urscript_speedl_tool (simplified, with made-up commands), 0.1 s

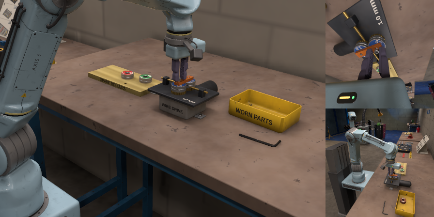R 47 369 985, 0 100 1, -79 1 -61, 15. Camera 478, 1 43 90, 100 -2 0

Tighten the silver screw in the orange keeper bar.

speedl(in_tool([0.000, -0.005, 0.000, -0.02, -0.01, 0.11]), a=5)
rq_move(255)
